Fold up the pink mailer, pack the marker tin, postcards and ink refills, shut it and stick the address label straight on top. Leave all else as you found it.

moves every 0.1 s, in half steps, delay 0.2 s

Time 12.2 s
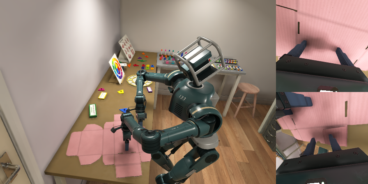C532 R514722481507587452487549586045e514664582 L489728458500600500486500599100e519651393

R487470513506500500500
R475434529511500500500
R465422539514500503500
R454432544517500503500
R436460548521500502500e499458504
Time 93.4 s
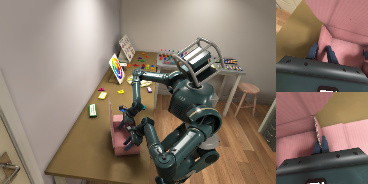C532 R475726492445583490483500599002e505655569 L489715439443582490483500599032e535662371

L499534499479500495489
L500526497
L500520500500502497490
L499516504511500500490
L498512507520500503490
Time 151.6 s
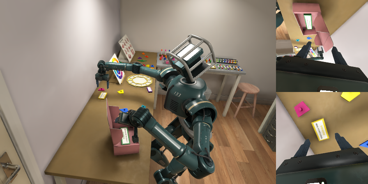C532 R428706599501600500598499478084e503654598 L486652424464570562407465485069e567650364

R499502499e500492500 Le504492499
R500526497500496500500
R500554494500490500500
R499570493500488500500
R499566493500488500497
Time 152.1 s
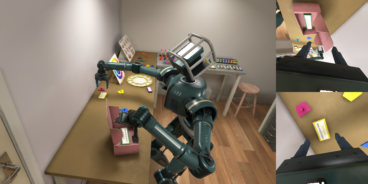C532 R428707598500600500598500479084e503654598 L487652424464570562407465485069e568649364

R499554496500492500500
R499544499500496500497
R500536500
R500530500500500500497
R500520500
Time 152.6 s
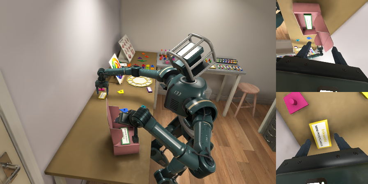C532 R427724597501600500599499488079e502660595 L486652424464570562407465485069e568649364

R499508499500500500497
hold
R500498500500500500497
hold
R500500500500500500497
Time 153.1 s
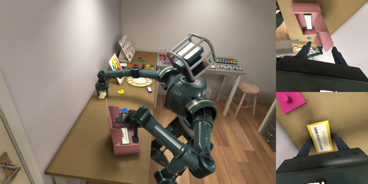C532 R427728597501600500599499488073e501662594 L486652424464570562407465485069e568649364

R500500500
R500500500500500500497
hold
R500500500500500500497
hold
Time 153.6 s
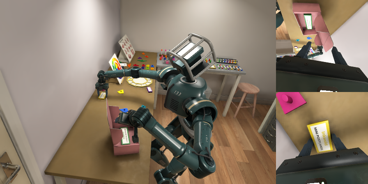C532 R427728597501600500599499488064e501662594 L486652424464570562407465485069e568649364

R500500500500500500497
hold
R500500500500500500497
hold
R500500500500500500497
R500500500500500500497
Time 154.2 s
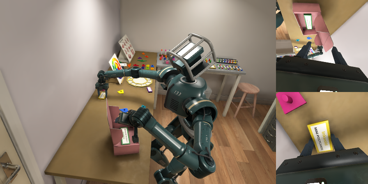C532 R427728597501600500599499488057e501662594 L486652424464570562407465485069e568649364

hold
R500500500500500500497
hold
R500498500
R501464501
R501422499
R514406483
R532418467500496500500
R549446450500494500500
R561474433500492500500
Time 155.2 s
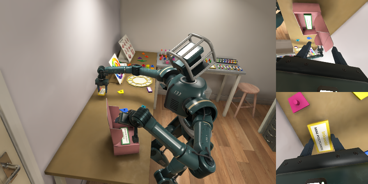C532 R429715595500600500599500488057e504657598 L486652424464570562407465485069e568649364

R566490425500492500500
R569496422500492500500
R569496422499492499500
R569498425499492499500
R569498425500492497500
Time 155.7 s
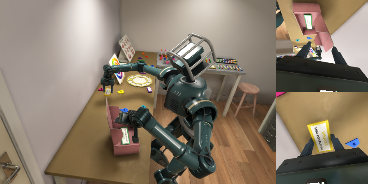C532 R445706577499600501600501496057e513655609 L486652424464570562407465485069e568649364

R568496423500490497500
R568498421499490499500
R569498422499492499500
R568496423500492500500
R568496423500492500500e478502480
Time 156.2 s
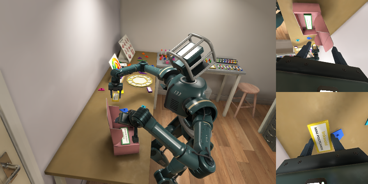C532 R464705556500600500600500504057e516655610 L486652424464570562407465485069e568649364

R568496423499492499500e472500474
R568496423499492499500
R566496422500492500500
R565498420500492500500
R558498419499492499500
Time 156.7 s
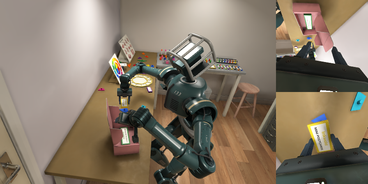C532 R483704535500600500599500512057e509656605 L486652424464570562407465485069e568649364

R551498415499494499500
R540500409
R530502404500498500500
R519502401
R509502400
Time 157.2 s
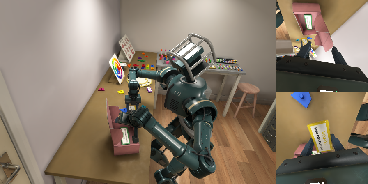C532 R498704511500600500598500517057e495660585 L486652424464570562407465485069e568649364

R490502401499500499500
R472504405
R460504410
R453504414
R464502443
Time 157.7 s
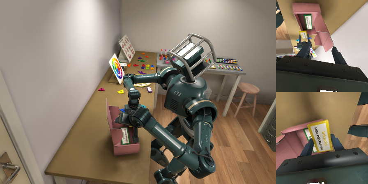C532 R498705483500600501598500518057e487662557 L486652424464570562407465485069e568649364

R485502479
R496500499
hold
hold
hold
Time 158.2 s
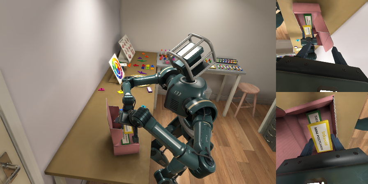C532 R491705471500600500598500518057e487661545 L486652424464570562407465485069e568649364

R487526498
R475552494
R477560497
R490556498
R494544500
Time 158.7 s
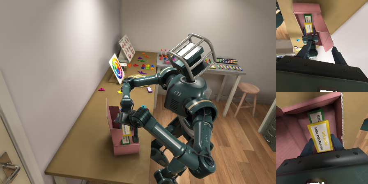C532 R488713470500600500598500518057e487663545 L486652424464570562407465485069e568649364

R497528500
R500516500
R500512500
hold
R500502500500500500515
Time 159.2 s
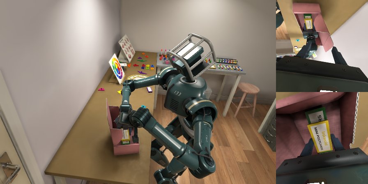C532 R487722470500600500598500518057e488668546 L486652424464570562407465485069e568649364

hold
hold
hold
hold
hold
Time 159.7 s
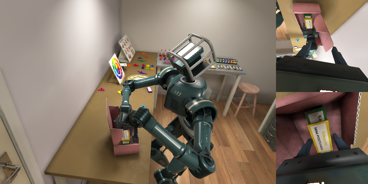C532 R487723470500600500598500518072e489668546 L486652424464570562407465485069e568649364

R500456500
R504414504
R519410523
R536432543
R548462562
R552486577e502482571
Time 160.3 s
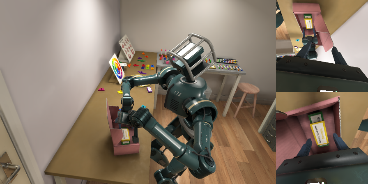C532 R490707474500600500598500518072e487662547 L487652424464570562407465485069e568649364

R541496588e506470586
R524498597
R504502602
R490502604
R486502603
